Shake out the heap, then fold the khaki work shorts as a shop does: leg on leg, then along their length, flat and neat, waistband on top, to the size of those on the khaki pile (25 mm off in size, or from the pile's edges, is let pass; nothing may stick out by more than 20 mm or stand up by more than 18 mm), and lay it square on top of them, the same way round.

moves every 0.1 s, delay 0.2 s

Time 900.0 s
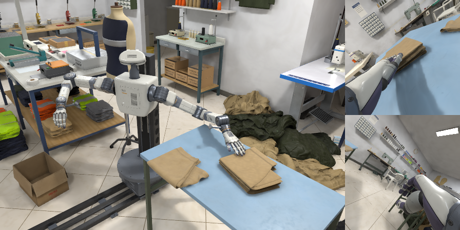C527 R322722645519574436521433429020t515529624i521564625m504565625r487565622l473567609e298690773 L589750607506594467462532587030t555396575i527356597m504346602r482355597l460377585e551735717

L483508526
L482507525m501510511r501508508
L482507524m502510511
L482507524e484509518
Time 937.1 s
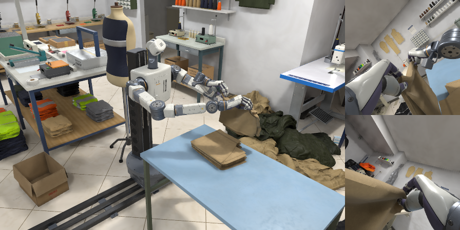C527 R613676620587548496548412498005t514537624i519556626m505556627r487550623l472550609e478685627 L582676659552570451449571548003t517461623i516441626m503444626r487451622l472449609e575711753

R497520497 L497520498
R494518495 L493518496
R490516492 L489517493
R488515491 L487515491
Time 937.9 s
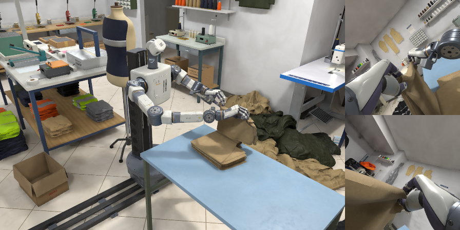C527 R609690617587548496548412498005t514537624i519556626m505556627r487550623l472550609e474693626 L578690656552570451449571548003t517461623i516441626m503444626r487451622l472449609e571719755

R484510489 L484509489
R484508488 L484508489e493501489
R486506490 L485506490
R488504491 L487504492
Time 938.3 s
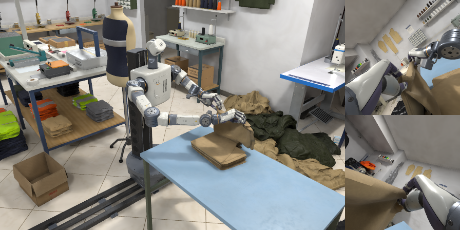C527 R603695612587548496548412498005t514537624i519556626m505556627r487550623l472550609e468694623 L572695651552570451449571548003t517461623i516441626m503444626r487451622l472449609e567722751

R491502493 L490502494
R493501495 L493501495
R496500497 L496501497
hold
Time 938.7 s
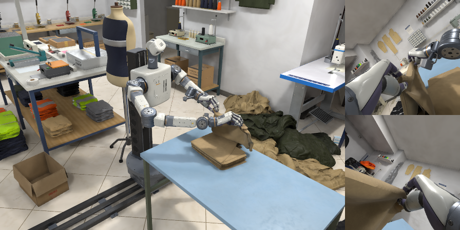C527 R598697608587548496548412498005t514537624i519556626m505556627r487550623l472550609e464693621 L567697648552570451449571548003t517461623i516441626m503444626r487451622l472449609e565722747

hold
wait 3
R498501499 L498501499
R496503497 L496503498
R493507495 L493506496
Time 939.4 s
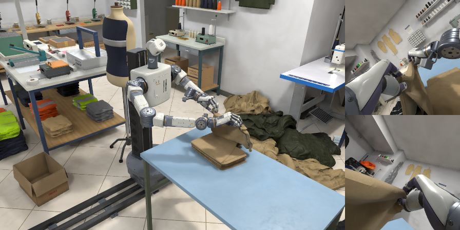C527 R597697608587548496548413498005t514537624i519556626m505556627r487550623l472550609e463693620 L566697647552570451449571548003t517461623i516441626m503444626r487451622l472449609e564722746

R492509494 L491508494
R490512493 L489511492
R488513491 L487513491
R486514490 L486514491
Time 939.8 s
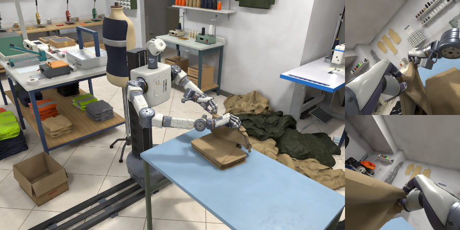C527 R595698606587548496548412498005t514537624i519556626m505556627r487550623l472550609e461693620 L565698646552570451449571548003t517461623i516441626m503444626r487451622l472449609e563723745

R486514490 L486514491
R487514490 L486514490
R487514490 L486514490e492503493
R487514490 L486514490
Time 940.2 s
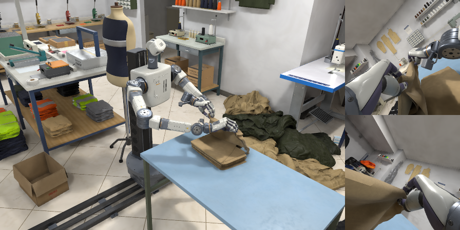C527 R590704603587548496548412498005t514537624i519556626m505556627r487550623l472550609e457694618 L560704642552570451449571548003t517461623i516441626m503444626r487451622l472449609e559726743

R487515490 L487515491
R487515490 L487515491
R487515490 L487515491
R487515490 L486514491
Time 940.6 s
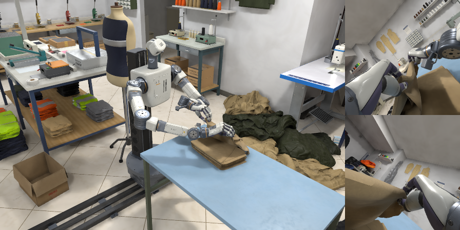C527 R585710599587548496548412498005t514537624i519556626m505556627r487550623l472550609e453695618 L554710638552570451449571548003t517461623i516441626m503444626r487451622l472449609e556727740

R487515490 L486515491
R488515491 L486514491e496497493
R487515490 L487515491e502491492
R487515490 L487514490e504486490
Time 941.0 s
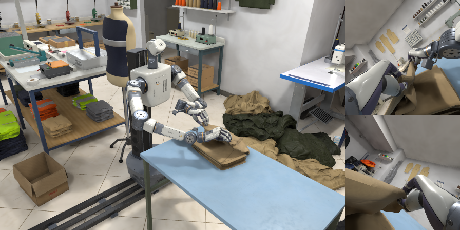C527 R581715596587548496548412498005t514537624i519556626m505556627r487550623l472550609e451696617 L550715635552570451449571548003t517461623i516441626m503444626r487451622l472449609e551729738

R487514489 L486514490e502488490
R488512491 L487512491e500489490
R490510493 L489510493e499492492
R492508494 L492507495e500493494
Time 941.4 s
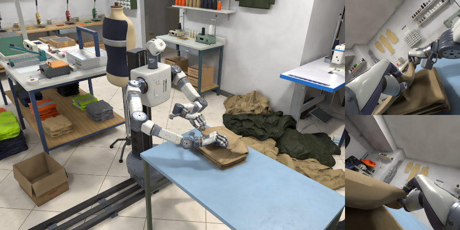C527 R576721591587548496548412498005t514537624i519556626m505556627r487550623l472550609e448698617 L545721631552570451449571548003t517461623i516441626m503444626r487451622l472449609e552726734

R494506495 L494506496e500494495
Le501496497
L498501499
hold
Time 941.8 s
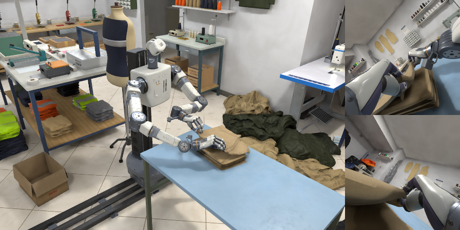C527 R572725589587548496548412498005t514537624i519556626m505556627r487550623l472550609e447699617 L542724628552570451449571548003t517461623i516441626m503444626r487451622l472449609e552723732

hold
hold
R499501499 L499501500e502497499
R498502499 L498502499e503494498
R497504498 L497503498e503492497
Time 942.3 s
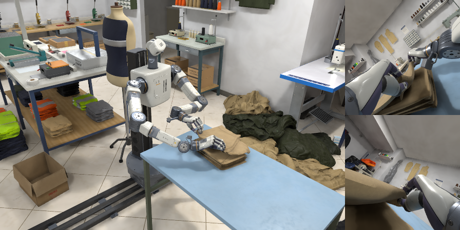C527 R572725589587548496548412498005t514537624i519556626m505556627r487550623l472550609e446699617 L541725628552570451449571548003t517461623i516441626m503444626r487451622l472449609e552722731

R497504497 L496504497e501492496
R496506496 L495505497e500493495
R495507495 L494507496e499493494
R494508495 L493507495e499493494
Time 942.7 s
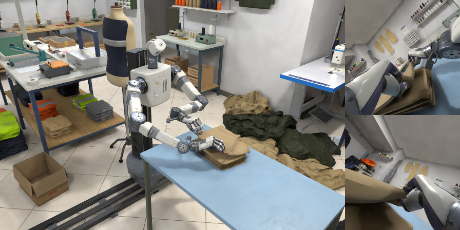C527 R571726588587548496548412498005t514537624i519556626m505556627r487550623l472550609e446699617 L540726627552570451449571548003t517461623i516441626m503444626r487451622l472449609e552720730

R493507494 L493507495e498494494
R494507495 L493507495e496497495
R494507495 L493507496
R495506495 L494506496
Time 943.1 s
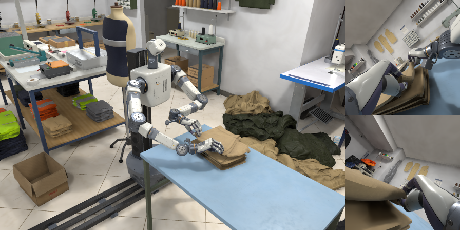C527 R569728587587548496548412498005t514537624i519556626m505556627r487550623l472550609e446700617 L539728626552570451449571548003t517461623i516441626m503444626r487451622l472449609e552717727

R495505496 L495505496
R496503497 L496504497
R497503498 L497503498
R498502498
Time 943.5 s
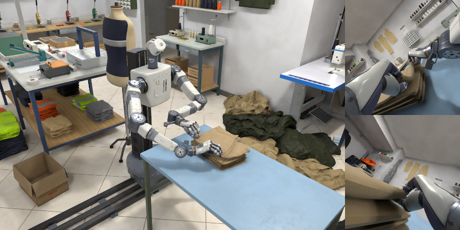C527 R567731585587548496548412498005t514537624i519556626m505556627r487550623l472550609e445700617 L536731624552570451449571548003t517461623i516441626m503444626r487451622l472449609e550717726

hold
L499501500
hold
hold
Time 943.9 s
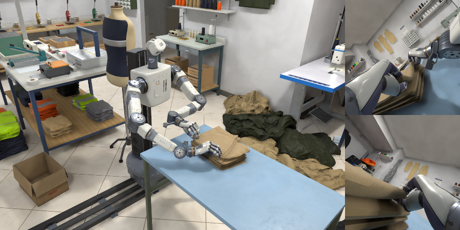C527 R566732584587548496548412498005t514537624i519556626m505556627r487550623l472550609e445701617 L535732624552570451449571548003t517461623i516441626m503444625r487451622l472449609e549718726

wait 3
R499500498 L499500499500501501500
R498500497500501500500 L498500498
R497500496 L498500497500501500500
R497500497500501500500 L498501497
R497500496500501500500 L498501497500501500500
R498501497
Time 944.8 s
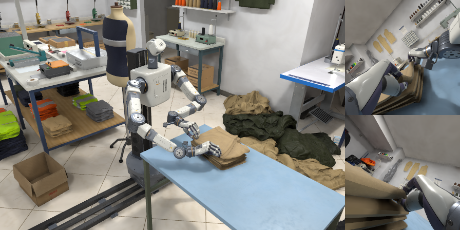C527 R566732584587548495548412498005t514537624i519556626m505556627r487550623l472550609e445701617 L535732623551570451449571549003t517461623i516441626m503444625r487451622l472449609e549718725

R498501497
hold
hold
hold
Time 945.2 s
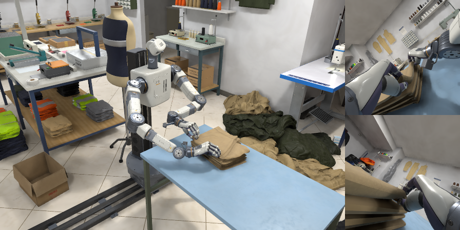C527 R565732583588548495548412497005t514537624i519556626m505556627r487550623l472550609e444701617 L534732622551570450450571549003t517461623i516441626m503444625r487451622l472449609e549718725

Lt502470485m501511495
R500499499t504525489i501486494m500492495r500502499l500504501 L500500499t501478490i504518493m501506497r500496500l500497500
Rt502507497i502499498m499502498r501506499l499511501 Lt499496498i505504498m501497499r500489501l500492500
Rt500493500i502508499m499509498r500511500l501513500 Lt498509501i503495499m501491500r500486500l500485500
R500500500t500491501i501509500m499509499r501509499l500512500 Lt497511501i501493499m501491500r501490499l500488500
Rt500490501i500508500m500507500r500509499l501506499 Lt497512501i501493499m500493500r500492499l500492500
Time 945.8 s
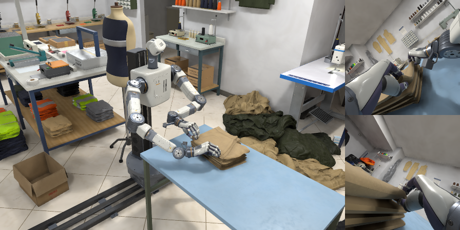C527 R565732582587548495548412497005t515537624i520557626m505556626r487551622l472552610e444701617 L534732622551570450450571549004t518461623i519441626m503444626r487449622l472448609e549718725

Rt500493500i500504500m500503500r500506500l500505500 Li501496500m500497500r500496500l501496500
Rt500497500i500501500m501500500 L500500500t499504500i500499500m500500499
Rt500498500i500499500m500499500 Li500501500m500501500
Lt500501501
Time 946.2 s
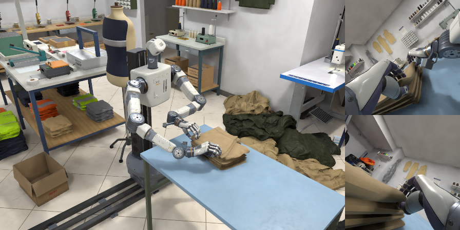C527 R564731582587548495548412497023t515528624i521566625m504566625r488564621l472565609e444701617 L534731622551570450450571549023t515472624i521433625m504434625r487435621l472433609e548718725

R500500500 L500500500i500501500
hold
R500499500
hold
R500499500 L500499500
Rt500500501 Lt500501500
hold
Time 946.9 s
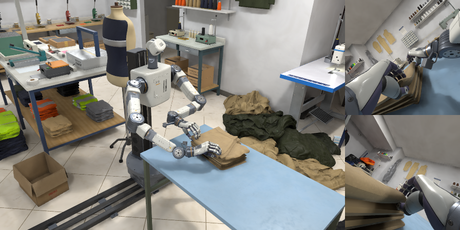C527 R564731582587548495548412497024t515527624i521566625m504566625r487566622l472567610e444700617 L534731622551570450450571549023t515472625i521435625m504434625r487434622l473432609e548718725

hold
Rt500501500 Lt501500500
R501500500
R500500500 Lt501499500
R498500499 L498500501t500499500
R495500498e498496498 L496500502
R493500497 L493500503
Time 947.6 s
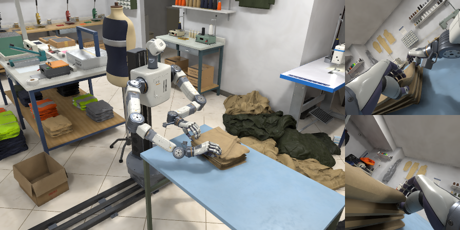C527 R565731582587548495548412497023t515528625i521566625m504566625r487566622l472567610e444700617 L534731622551570450450571549023t515472625i521435625m504434625r487434622l473432609e548718725

R492500497 L491500504
R490501497 L489500505
R489501496 L489500505
R488500495 L489500505
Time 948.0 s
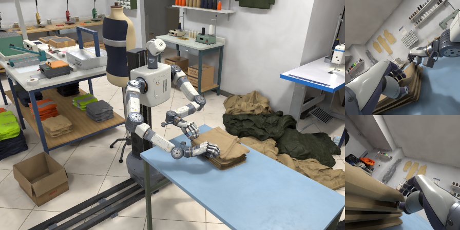C527 R562731581587548495548412497023t515528625i521565625m504566625r487566622l472567610e442699616 L532731623551570450450571549022t515472625i521435625m504434625r487434622l473432609e548718725

R488500495 L488500505e497500498
R488500496 L487500506
R488500496 L488500506
R488500496 L488500505
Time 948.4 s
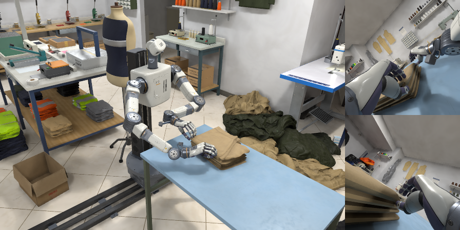C527 R557731579587548495548412497023t515528625i521565625m504566625r487566622l472567610e439699616 L527731625551570450450571549022t515472625i521435625m504434625r487434622l473432609e546719724

R489499496 L488499505
R489499496 L488498505
R488498495 L488498505
R488498496 L488498505
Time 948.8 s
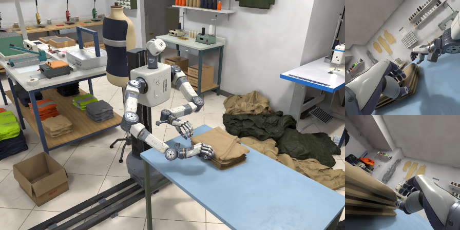C527 R554731578587548495548412497023t515528625i521565625m504566625r487566622l472567610e435698615 L523731627551570450450571549022t515472625i521435625m504434625r487434622l473432609e544720724

R489498496 L489498504
R491498497 L490498503
R493498497 L492499503
R495499498 L494499502e498497497
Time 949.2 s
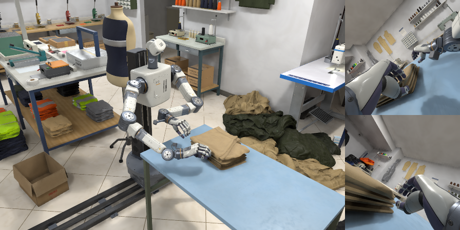C527 R549730576587548495548412497023t515528625i521565625m504566625r487566622l472567610e432697615 L518730629551570450450571549022t515472625i521435625m504434625r487434622l473432609e542721723

R496499499 L496499502
R498500500
hold
hold
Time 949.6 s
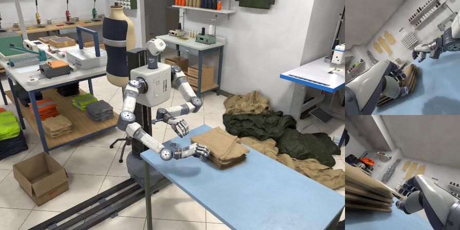C527 R547730576587548495548412497023t515528625i521565625m504566625r487566622l472567610e430696615 L516730630551570450450571549022t515472625i521435625m504434625r487434622l473432609e541720722

hold
Lt504498500i500496501m500499500
Lt527486497i501477501m500487504r500494501l499499500
Lt546467485i503450492m499455503r498473502l496489500
Lt546451468i504438480m500436493r496444493l493476497
Lt521443457i504447472m501432476r496434478l490458486
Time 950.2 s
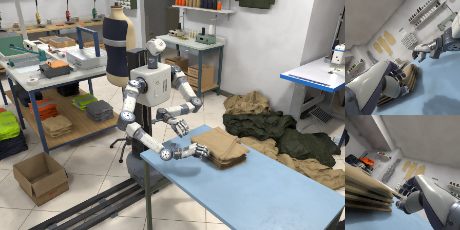C527 R547730576587548495548412497023t515528625i521566625m504566625r487566622l472567610e430696615 L516730630551570450450571549024t523469625i521428626m504431626r487433622l473432609e541720722

Lt497453462i503471480m501458477r497450475l490458478
Lt487472478i501488489l495471480
Lt493490492i501496495m500492492r500491492
Lt494497499m500495495r500497497l500495495
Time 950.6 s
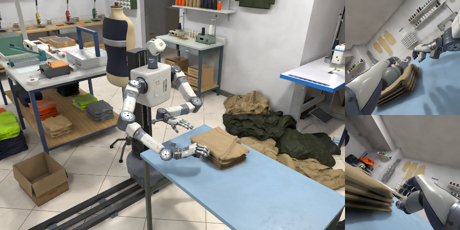C527 R547730576587548495548412497023t515528625i521565625m504566625r487566622l472567610e430696615 L516730630551570450450571549035t568408582i526361602m504355611r483364606l462391598e541720722

L503501499501501501500
L507502497502502502500i500499499m500499498
L513503494503502503500
L518505491505503504500l500500499
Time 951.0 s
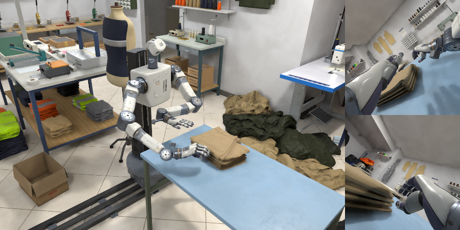C527 R547730576587548495548412497023t515528625i521565625m504566625r487566622l472567610e430696615 L516730630550571450450571550029t557397574i527357597m504347603r482355598l460377585e542720722

L523508489507505506500l500500499
L528511486508506507500l500500499e519492508
L529514485509507508500e522483505
L530516483510507509500e521481504
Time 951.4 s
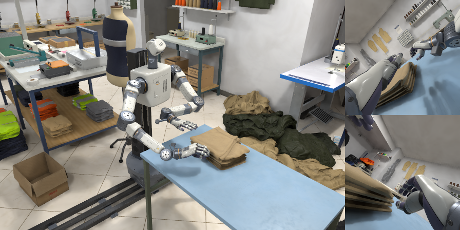C527 R547730576587548495548412497023t515528625i521565625m504566625r487566622l472567610e430696615 L521731628546575452449566555030t556396574i527356597m504347602r482355598l460377585e545720724

L527517484508506508500l500500501e515488504
L522516486
L516514489501501502500
L511512492
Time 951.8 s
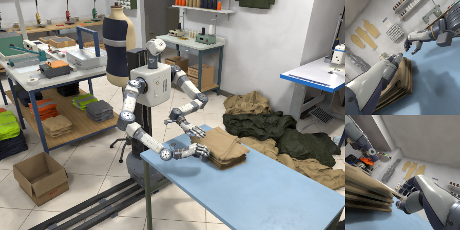C527 R547730576587548495548412497023t515528625i521565625m504566625r487566622l472567610e430696615 L532737622533585459447553567030t556396574i527356597m504347602r482355598l460377585e553714726

L506509495
L503507498
L501505499
L500506500
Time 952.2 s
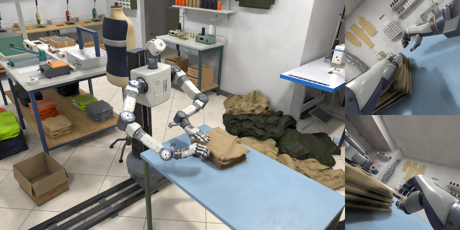C527 R547730576587548495548412497023t515528625i521565625m504566625r487566622l472567610e430696615 L537743618530587460447550569030t556396574i527356597m504347602r482355598l460377586e553715727

L500507500
L500510500
L501511499
L501511499
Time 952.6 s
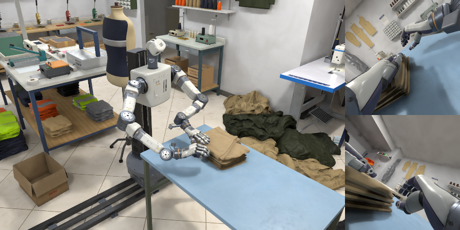C527 R547730576587548495548412497023t515528625i521565625m504566625r487566622l472567610e430696615 L538745618530587460447550569030t556396574i527356597m504347602r482355598l460377586e552716727

L501510499
L500509500
L500508500
L501507500
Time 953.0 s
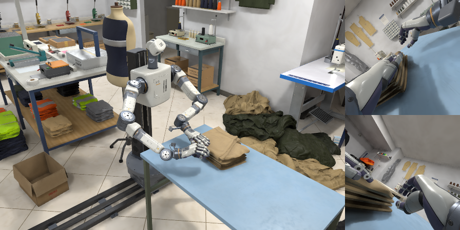C527 R547730576587548495548412497023t515528625i521565625m504566625r487566622l472567610e430696615 L538749617530586460447550568030t556396574i527356596m504347601r482355598l460377586e551718727

L501506500m500500501l500500499
Li500501501
Li500501502r500501499
Lt499499500i500502502m501502502
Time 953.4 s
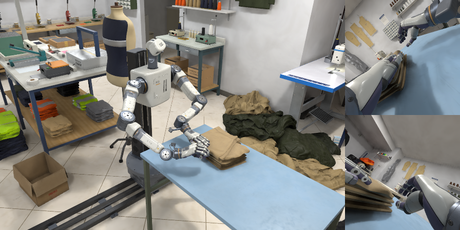C527 R547730576587548495548412497023t515528625i521565625m504566625r487566622l472567610e430696615 L538751617530586459447551568031t556396574i527356596m504346601r482354597l460377585e551719727

Lr500500499l500501501
Li500503503m501502502r500501499
Li501502502r500501498
Lt499500501
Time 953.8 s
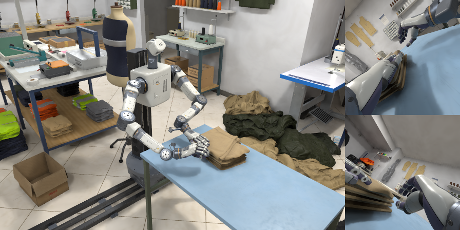C527 R547730576587548495548412497023t515528625i521565625m504566625r487566622l472567610e430696615 L538751617531586459447551568030t556396574i526356596m504346601r482356599l460377584e550719727

Lr500499495l500500501
L501504500r500499497
L501502500r500497497
L501501500m500502502r500497499e502496499
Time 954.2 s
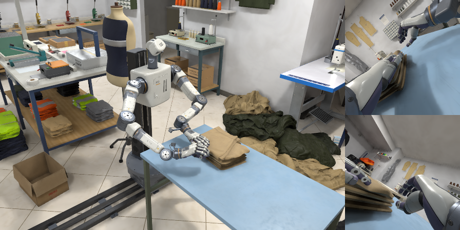C527 R547730576587548495548412497023t515528625i521566625m504566625r487566622l472567610e430696615 L538751617531586459447551568030t556396574i527357597m504346601r482356597l460377585e550719727

L501498500t501500500i500501502r500498500
L501495500r500501503
L501492500r500503505l500501501
L501489500l500501500
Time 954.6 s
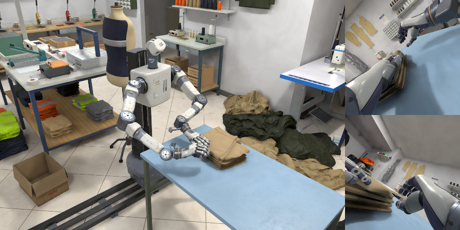C527 R547730576587548495548412497023t515528625i521565625m504566625r487566622l472567610e430696615 L538750617531586460447551568029t556396575i527357597m504347602r482352593l460377585e551718727

L500487500t499499500i500500499m500499500l500500499
L500486500i500499499m500499499r500499499l500499499
L500488500i500499498m500499499
L500490500t498499500m500498498
